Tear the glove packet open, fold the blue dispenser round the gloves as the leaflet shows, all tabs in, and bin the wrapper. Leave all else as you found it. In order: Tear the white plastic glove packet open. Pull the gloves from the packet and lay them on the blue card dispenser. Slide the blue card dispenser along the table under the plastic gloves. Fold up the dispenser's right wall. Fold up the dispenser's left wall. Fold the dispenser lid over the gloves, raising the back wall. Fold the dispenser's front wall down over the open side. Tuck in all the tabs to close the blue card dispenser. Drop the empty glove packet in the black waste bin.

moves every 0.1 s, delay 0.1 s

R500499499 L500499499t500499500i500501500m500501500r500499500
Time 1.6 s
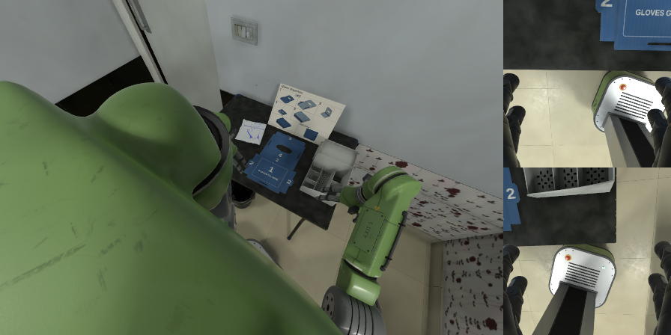C559 R582653301497599514584510446126t518426647i518574647m482574647r482426647e554619226 L476665356507600506586498448126t518574647i518426647m482426647r482574647e479619277 E549559

R509498500501502496500t500506500i500494500m500494500r500506500 Lt500494500i500506500m500506500r500494500
R525497501501506489500t500512500i500489500m500489500r500511500 Lt500488500i500512500m500512500r500488500
R536495502502508484500t500511500i500489500m500489500r500511500 Lt500489500i500511500m500511500r500489500
R541492504503509481500t500509499i500490499m500490499r500510499 Lt500491500i500511500m500511500r500489500
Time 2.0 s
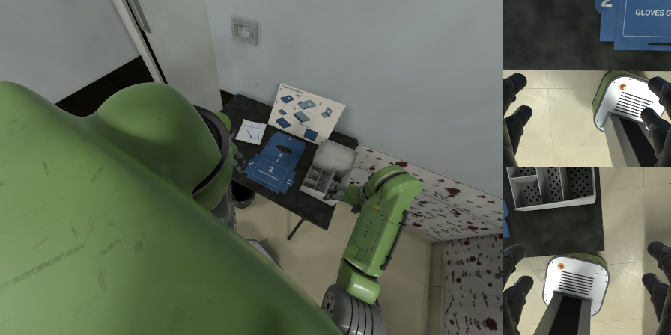C559 R590652301508598515581502442113t518436647i518565647m482565647r482435647e554619227 L477665356507600506586498448113t518564647i518436647m482436647r482564647e479619277 E549559

R544488505505509479500t500506500i500489500m500489500r500511500 Lt500494500i500511500m500511500r500489500
R546483506506510477500t500505500i500489500m500489500r500511500 Lt500495500i500511500m500511500r500489500
R545478507507509477500t500505500i500488500m500488500r500512500 Lt500495500i500511500m500511500r500489500
R543474508508508477500t500507500i500489500m500489500r500511500 Lt500493500i500511500m500511500r500489500
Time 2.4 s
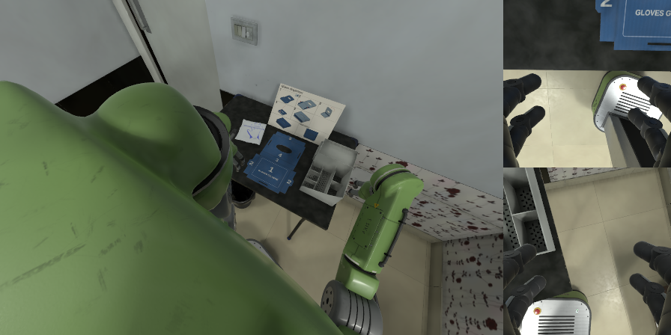C559 R610646304540590518570483430092t518444647i518551647m482551647r482449647e555622229 L476665356507600506586498448091t518556647i518449647m482449647r482551647e478619277 E549559

R547467507510509475500t500508500i500489500m500489500r500511500 Lt500492500i500511500m500511500r500489500
R552460505512509473500t500508500i500488500m500488500r500512500 Lt500492500i500510500m500510500r500490500
R555455501513509472500t500509500i500488500m500488500r500512500 Lt500491500i500505500m500505500r500495500
R555451497514508472500t500509500i500489500m500489500r500511500 Lt500491500i500504500m500504500r500496500
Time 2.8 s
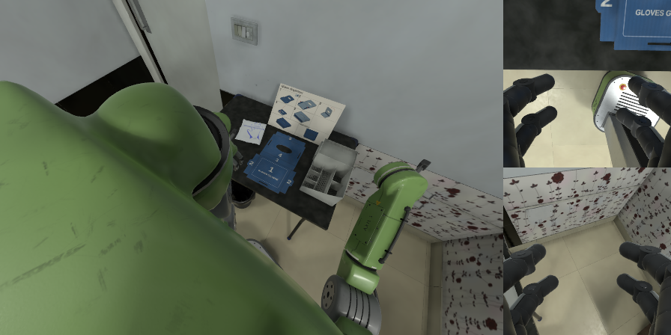C559 R633630308572566523551472419068t518454647i518537647m482537647r482463647e557624231 L476665356507600506586498448069t518546647i518461647m482461647r482539647e479619277 E549559

R555445495515507471500t500509500i500495500m500495500r500505500 Lt500492500
R552439495515505469500t500511500i500496500m500496500r500504500 Lt500498500i500508499m500508499r500492499
R545433496515501468500t500501500 Lt500491498i500518496m500518496r500482496
R537432498514497468500t500507499i500486497m500486497r500514497 Lt500496499i500503499m500503499r500497499
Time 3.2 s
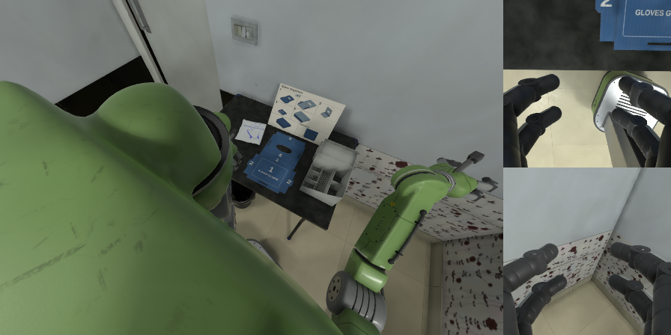C559 R657604306594524525531473409047t518466647i518530647m482530647r482470647e561625233 L476665356507600506586498448054t518538647i518468646m482468646r482532646e478619277 E549559

R527432502513491468500t500503500i500499500m500499500r500501500 Lt500499500i500493501m500493501r500507501
R518433508511485467500t500505500 Lt500503501
R507447512507482472500t500503500 L498500504501498500500
R497468515502482481500 L495502512502495501500
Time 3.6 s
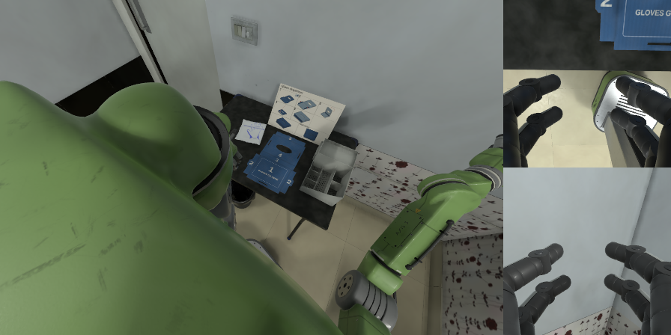C559 R668574310589475539533475409040t518470647i518527647m482527647r482473647e567626234 L476665356507600507586498449054t518535647i518466646m482466646r482535646e478619277 E549559

R492480516499483486500i500501500m500501500 L493503517502493502500
R491483517499483487500 L493502519503492502500
R489489516498485490500 L496501517503494501500
R487496513498488494500 L501500513502496501500
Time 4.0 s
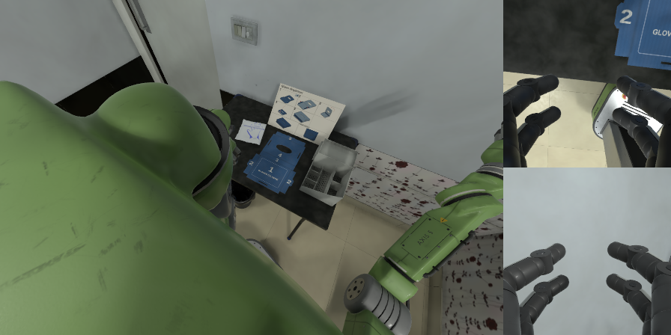C560 R664565319568459561550465421040t518472646i518528647m482528647r482472647e570618230 L474666365503599510591501459055t518536647i518464647m482464647r482536647e478620283 E549559

R485500512497489496500 L503499511502497501500
R483502513496489497500e495466494 L503499510503497501500
R484503514496489498500 L503500510503498501500
R486503515496489498500 L504500511503498501500
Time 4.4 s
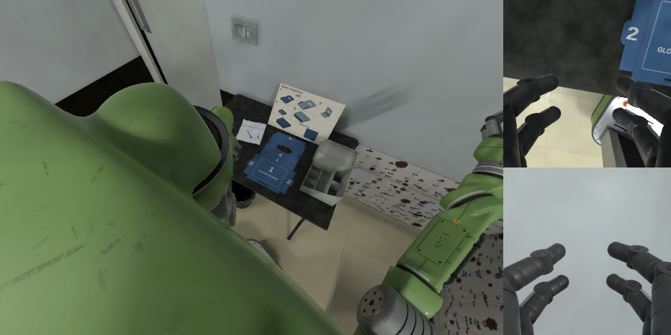C559 R658565325557459571559459430040t518472646i518528647m482528647r482472647e568604227 L475666370501599513593504463055t518536647i518464647m482464647r482536647e478621286 E549559

R482507518494487498500e502485500 L512500510503500501500
R472518524488481498500e503492500 L533499506504506501500
R463530527482475500500e505494501 L553499501505511501500
R462546523476474504500e506494501 L566499494506513500500
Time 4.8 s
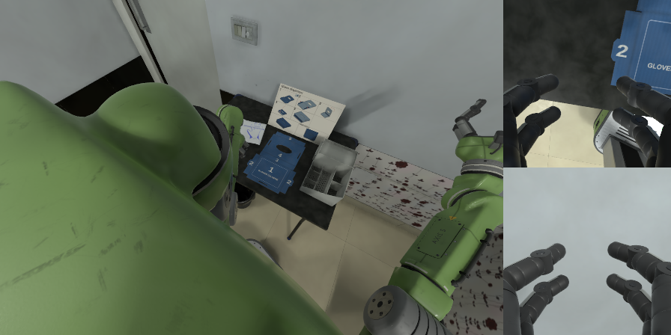C560 R647572335536469588572449452040t518472646i518528647m482528647r482472647e568599227 L486667374500598518591507458055t518536647i518464647m482464647r482536647e479622288 E549559

R464558516471475506500e507499503 L573498489506515499500e503501495
R469563505469479507500 L576497482507517498500e504505493
R476563495468485508500 L575496476507517497500e503507492
R482562485468489509500 L574496467506517496500
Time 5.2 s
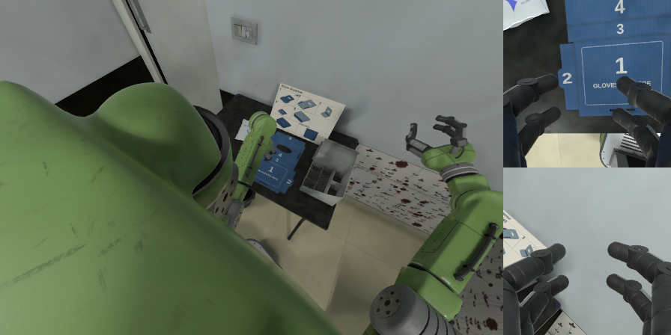C559 R631598341506511599585448501040t518472646i518528647m482528647r482472647e570597228 L517666369506596527579512439055t518536647i518464647m482464647r482536647e481623285 E549559

R488559477468492509500 L573496460506518495500
R493558468467496508500 L570495451506519494500
R497554462466499507500 L568493443506519493500
R501547458468501505500 L562491438506516491500
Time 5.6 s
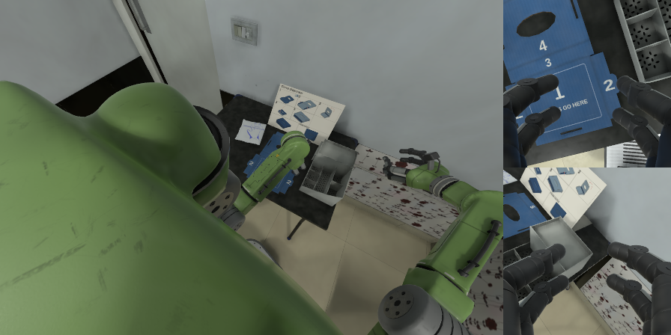C559 R626627329493556582590468530040t518472646i518528647m482528647r482472647e571593228 L550664350519592533561515422055t518536647i518464647m482464647r482536647e481625281 E549559

R504539457470503504500 L557488437506513488500
R506533454471505503500 L549485435506511486500e492507496
R508528452471506502500 L543483433505510485500
R509521454474506500500 L536482433503510485500
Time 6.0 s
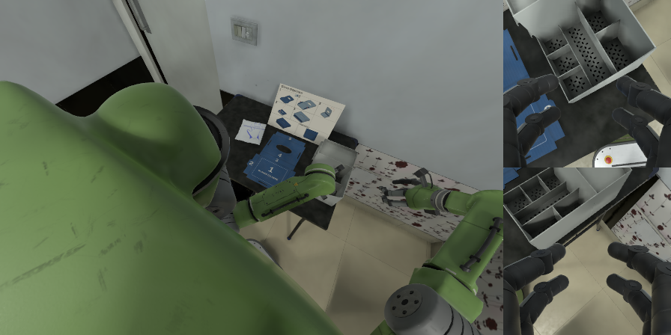C559 R629645309492586550593488535040t518472646i518528647m482528647r482472647e573591229 L574658323541584537548515413055t518536647i518464647m482464647r482536647e478626279 E549559

R509515458477506499500 L529481434502511485500
R509511458478506499500 L522481435501511485500
R510507459479507498500 L516481436499511486500
R510504464481506497500 L510482441498511487500
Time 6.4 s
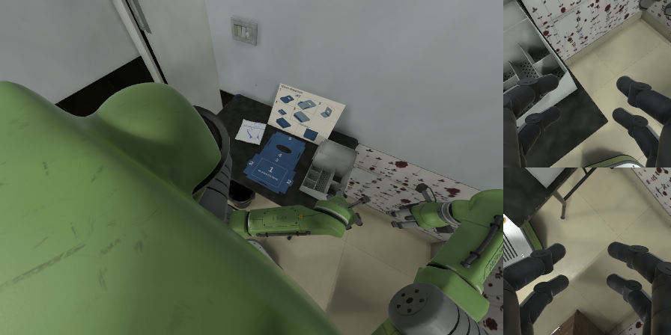C559 R633652288496598518596499528040t518472646i518528647m482528647r482472647e575590229 L587649294563571532537509407055t518536647i518464647m482464647r482536647e475628279 E549559

R508501471485505497500 L506483446498510488500
R504500484492503498500 L503484453498509490500
Re503527503 L501487461498508492500
R499499500 L499493478498505495500
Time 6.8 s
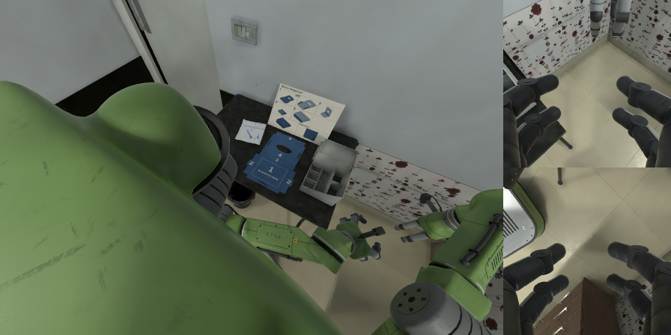C559 R637653277500600501598500521040t518472646i518528647m482528647r482472647e576590230 L590642269578560519523501403055t518536647i518464647m482464647r482536647e472628281 E549559

L499497493
hold
hold
hold
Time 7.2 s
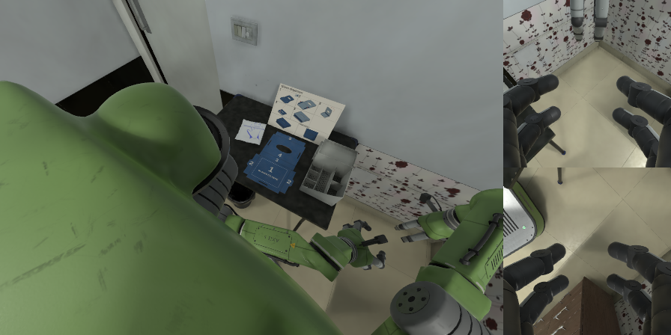C559 R637653278500600501598500521040t518472646i518528647m482528647r482472647e576590230 L591641267579558518522500402055t518536647i518464647m482464647r482536647e472629281 E549559

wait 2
R498499499 L498499499
Re502527502
hold
R499499500499500500500
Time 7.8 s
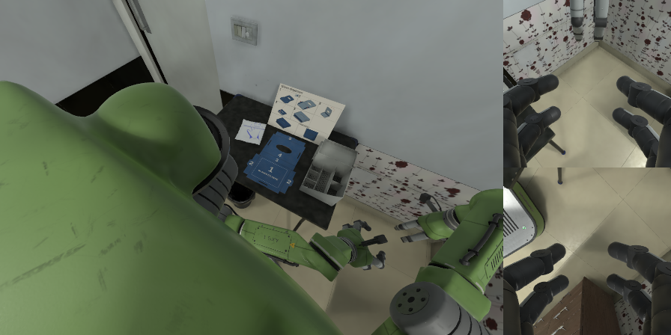C559 R636653278500600501598500521040t518472646i518528647m482528647r482472647e575590230 L590641267579558518522500402055t518536647i518464647m482464647r482536647e472629281 E549559

hold
B500501500
B498504499
B496508498
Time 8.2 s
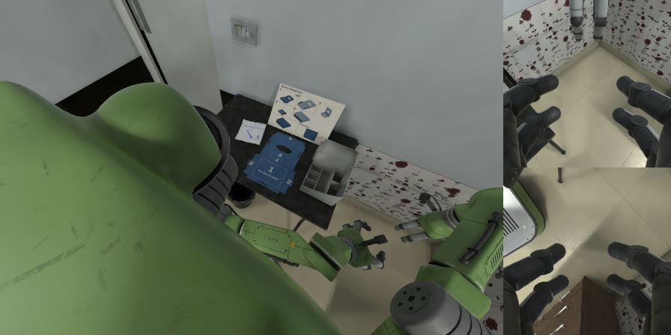C559 R636653278500600500598500521040t518472646i518528647m482528647r482472647e576590230 L590641267579558518522500402055t518536647i518464647m482464647r482536647e472629281 E549559

B494513497
B492518496
B489522495
B488526494
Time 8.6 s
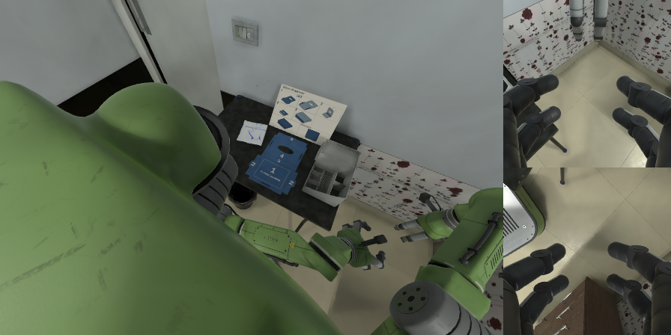C559 R636653278500600500598500521040t518472646i518528647m482528647r482472647e574590231 L590641268579559518522500402055t518536647i518464647m482464647r482536647e471628282 E549559

B486530493
B484534491
B483538491
B481541490
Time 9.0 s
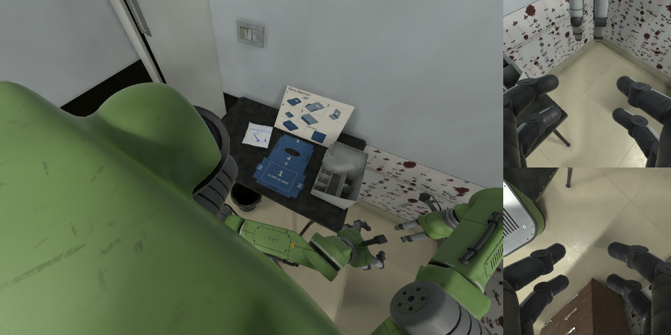C559 R636653278500600500598500521040t518472646i518528647m482528647r482472647e575590230 L590641267579559518522500402055t518536647i518464647m482464647r482536647e471629281 E549559

B479545489
B478548489
B477551488
B475554487
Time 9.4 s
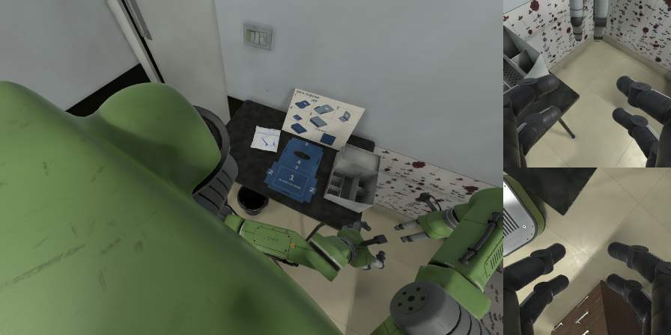C559 R636653278500600500598500521040t518472646i518528647m482528647r482472647e572590231 L590641267579558518522500402055t518536647i518464647m482464647r482536647e469628283 E549559

B474557486
B474559486
B473561486
B471562485
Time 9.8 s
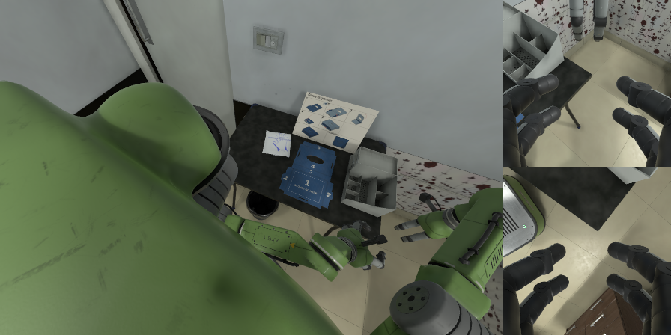C559 R636653278500600500598500521040t518472646i518528647m482528647r482472647e575590230 L590641267579558518522500402055t518536647i518464647m482464647r482536647e472629281 E549559

B470564485
B470565485
B470566484
B470567484
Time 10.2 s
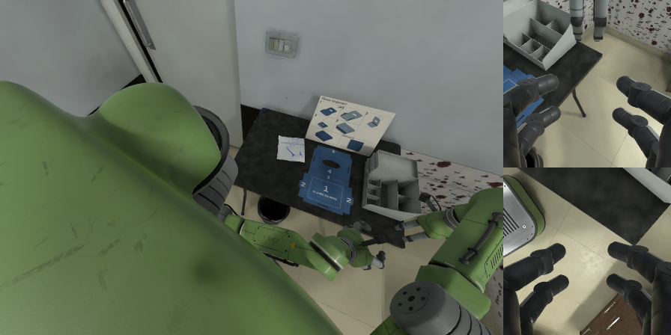C559 R636653278500600500598500521040t518472646i518528647m482528647r482472647e575590230 L590641267579558518522500402055t518536647i518464647m482464647r482536647e472629281 E549559

B470567484
B470567484
B470566484
B470566484
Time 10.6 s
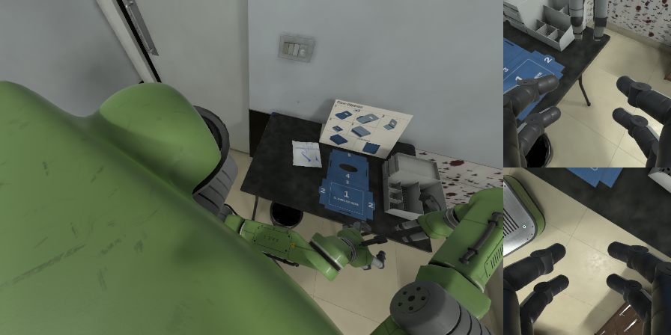C559 R636653278500600500598500521040t518472646i518528647m482528647r482472647e576590230 L590641267579558518522500402055t518536647i518464647m482464647r482536647e472629281 E549559

B470565484
B471564485
B472563486
B473560486
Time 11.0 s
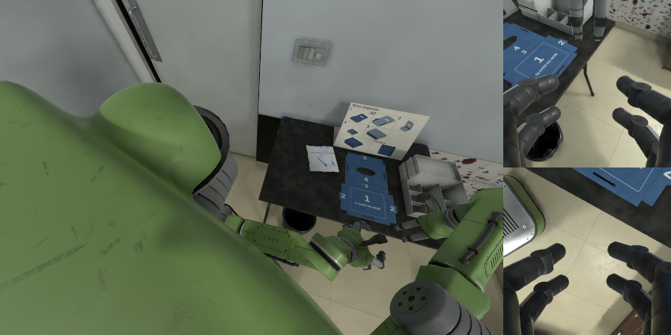C559 R636653278500600500598500521040t518472646i518528647m482528647r482472647e576590230 L590641267579558518522500402055t518536647i518464647m482464647r482536647e472629281 E549559

B473558486
B474556486
B475554487
B477551488
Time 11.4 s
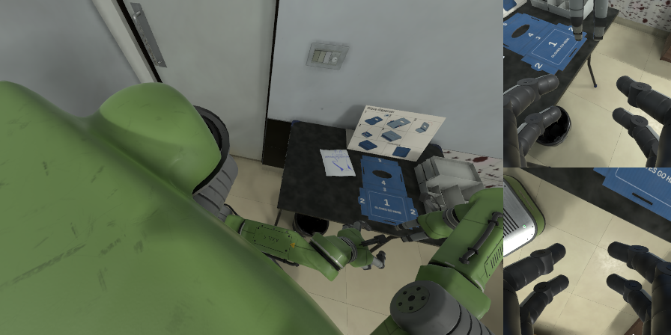C559 R637653278500600500598500521040t518472646i518528647m482528647r482472647e576590230 L590641267579558517522500402055t518536647i518464647m482464647r482536647e472629281 E549559

B478547489
B480544489
B481541490
B483537491
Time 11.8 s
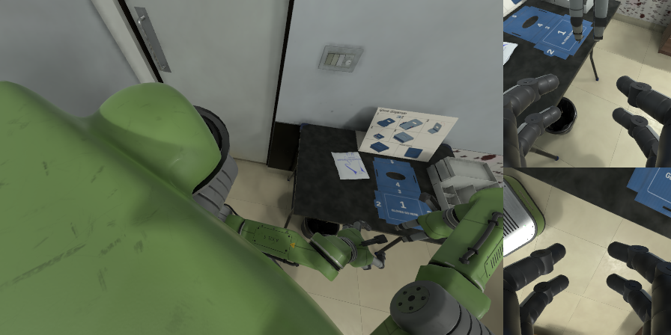C559 R637653278500600500598500521040t518472646i518528647m482528647r482472647e576590230 L591641267579558517522500402055t518536647i518464647m482464647r482536647e473628281 E549559

B485534492
B487529493
B488525494
B490521495
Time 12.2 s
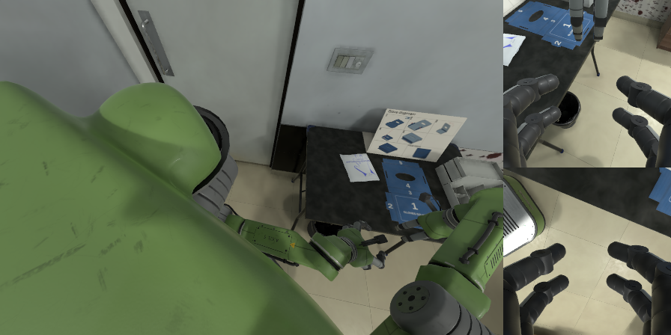C559 R637653278500600500598500521040t518472646i518528647m482528647r482472647e577590230 L591641267579558517522500402055t518536647i518464647m482464647r482536647e473628281 E549559

B492517496
B494512497
B496508498
hold
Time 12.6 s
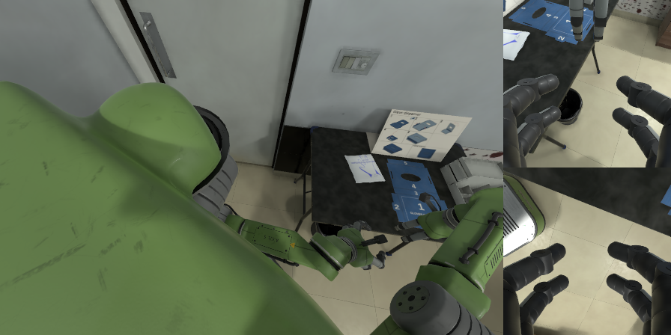C559 R637653278500600500598500521040t518472646i518528647m482528647r482472647e577590230 L591641267579558517522500402055t518536647i518464647m482464647r482536647e473628281 E549559

B502503499
B508508498
B515515496
B522521494
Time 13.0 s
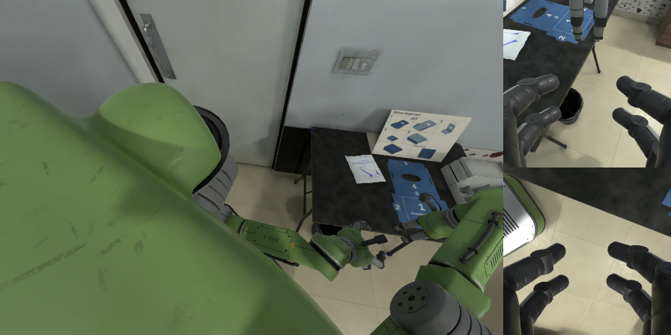C559 R636653278500600500598500521040t518472646i518528647m482528647r482472647e576590232 L590641268579558518522500402055t518536647i518464647m482464647r482536647e472629283 E549559

L498500506 B528527493
B533532491
B538537490
B542540489
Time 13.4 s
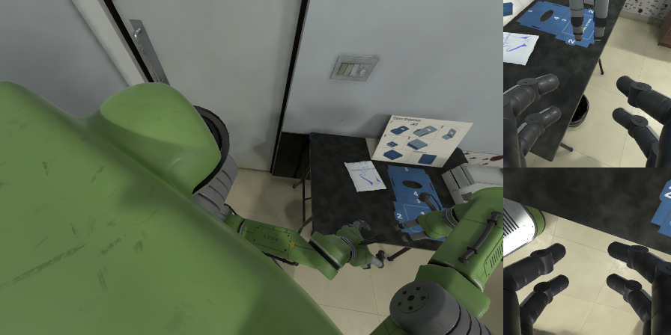C559 R636653278500600500598500521040t518472646i518528647m482528647r482472647e576590231 L590641268579558518522500402055t518536647i518464647m482464647r482536647e472629282 E549559

B545543488
B547545487
B549546486
B549547486
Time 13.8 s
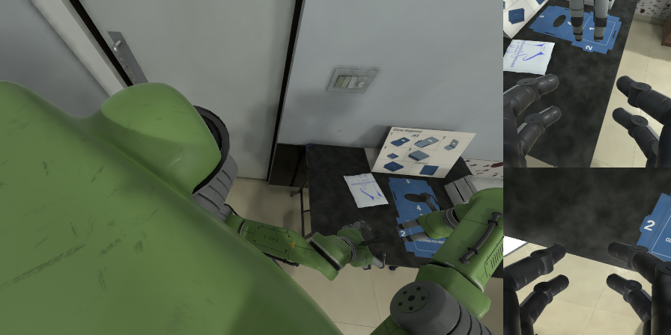C559 R636653278500600500598500521040t518472646i518528647m482528647r482472647e576590231 L590641268579558518522500402055t518536647i518464647m482464647r482536647e472629282 E549559

B548546487
B547545488
B544542488
B540539489
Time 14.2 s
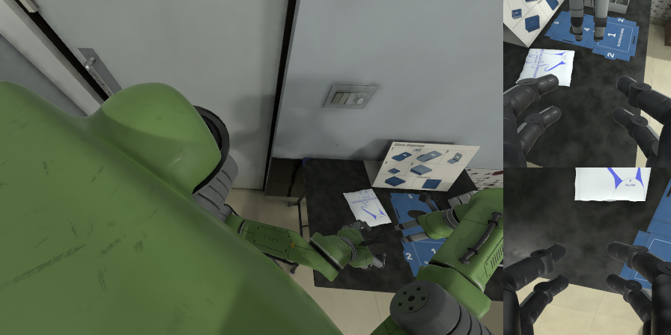C560 R636653277500600500598500521040t518472646i518528647m482528647r482472647e576590229 L590641267579558517522500402055t518536647i518464647m482464647r482536647e472628280 E549559

B536535490
B531530491
B525525493
B519519495
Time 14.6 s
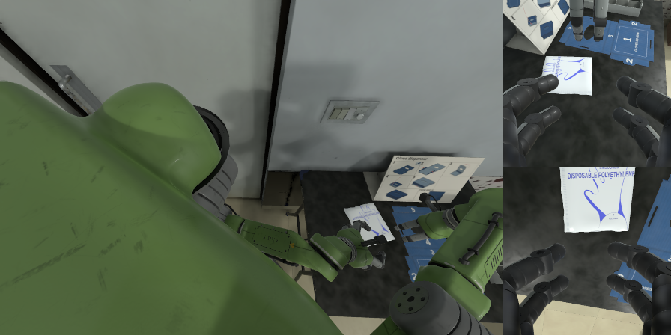C560 R636653277500600499598500521040t518472646i518528647m482528647r482472647e575590229 L590641267579558517522500402055t518536647i518464647m482464647r482536647e472628280 E549559

B513512497
B506506498
hold
hold
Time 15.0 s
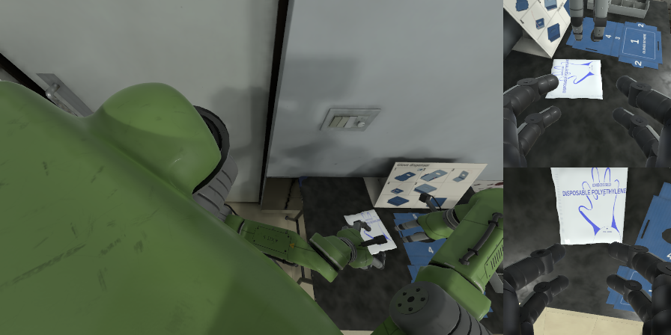C560 R636653277500600499598500521040t518472646i518528647m482528647r482472647e575590228 L590641267579558517521500402055t518536647i518464647m482464647r482536647e471628280 E549559

hold
hold
hold
hold
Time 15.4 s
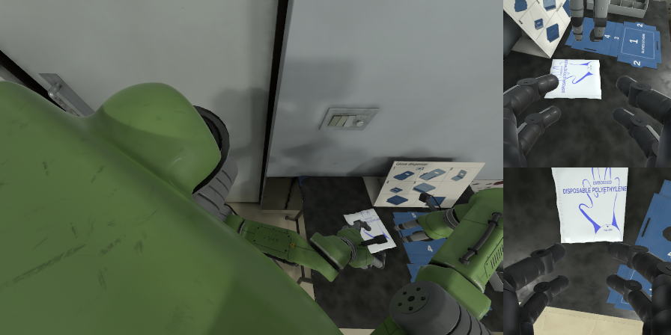C559 R636653278500600500598500521040t518472646i518528647m482528647r482472647e576590231 L590641268579558518522500402055t518536647i518464647m482464647r482536647e472629282 E549559

hold
hold
hold
E489499
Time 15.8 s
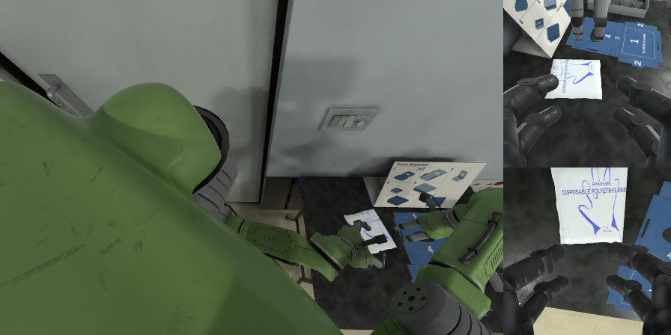C559 R636653277500600500598500521040t518472646i518528647m482528647r482472647e576590230 L590641267579558517522500402055t518536647i518464647m482464647r482536647e472628281 E549559

E465498
E431496
E399494
E376493
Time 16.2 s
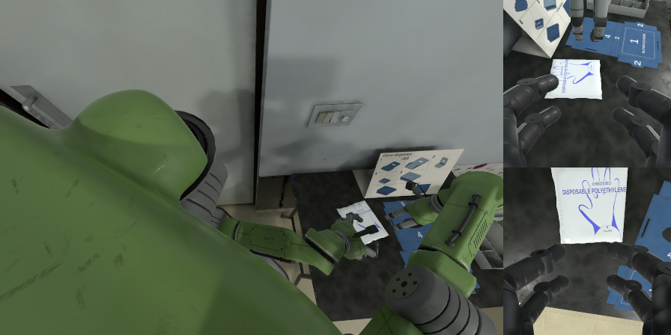C559 R630653294500600500594500534040t518472646i518528647m482528647r482472647e576590239 L585641278576558527534500406055t518536647i518464647m482464647r482536647e466629277 E542559

E365493
E369493
E387494
E417495
